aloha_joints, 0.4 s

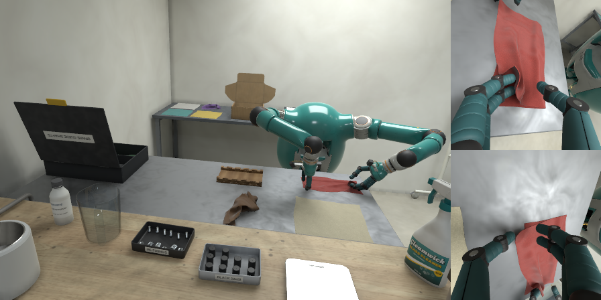R joints 129 46 -97 77 -49 90 51, 490 -64 33, -41 5 -91, -91 -5 41, 34, tips 0 -27 145, 12 24 146, -12 25 147. L joints 88 85 -61 110 -42 68 -134, 423 152 35, -27 -70 -66, -91 -3 41, 34, tips 0 27 146, 12 -25 147, -12 -24 147. Torso joints 370. Base. Camera 1698 -242 621, -92 -15 -36, -17 98 3
[1.537, 1.482, -1.063, 1.912, -0.725, 1.181, -2.333, 0.27, 0.000, 0.027, 0.146, 0.012, -0.025, 0.147, -0.012, -0.024, 0.147, 2.253, 0.796, -1.701, 1.345, -0.853, 1.577, 0.883, 0.27, 0.000, -0.027, 0.145, 0.012, 0.024, 0.146, -0.012, 0.025, 0.147, 0.370, 0.000, 0.000, 0.000]

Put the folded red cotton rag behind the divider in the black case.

[1.549, 1.498, -1.047, 1.942, -0.794, 1.158, -2.364, 0.30, 0.000, 0.028, 0.146, 0.012, -0.027, 0.147, -0.012, -0.027, 0.147, 2.266, 0.807, -1.702, 1.360, -0.873, 1.560, 0.890, 0.30, 0.000, -0.029, 0.145, 0.012, 0.027, 0.146, -0.012, 0.027, 0.146, 0.370, 0.000, 0.000, 0.000]
